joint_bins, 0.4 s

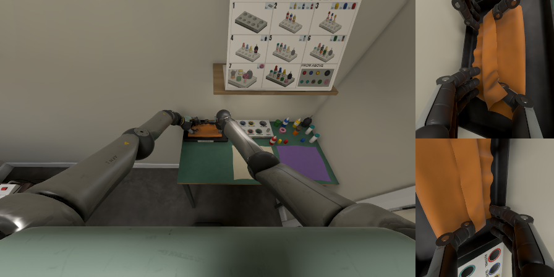R joints 42 -8 -20 34 3 -48 18, 772 -77 34, 50 1 -87, 87 2 50, 17, tips 0 -18 145, 23 17 146, 0 17 147, -23 17 147. L joints 62 1 -118 11 -13 36 125, 761 76 35, 36 -54 -76, -90 1 -44, 18, tips 0 19 145, 23 -17 147, 0 -17 147, -23 -17 147. Torso joints 869. Base. Head 0 54. Camera 130 1 785, 58 0 -82, 0 -100 0

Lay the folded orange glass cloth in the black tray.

131 127 125 118 131 144 129 35 128 128 128 128 128 128 128 128 128 128 128 128 123 134 191 134 101 101 56 37 128 128 128 128 128 128 128 128 128 128 128 128 129 128 128 128 128 128
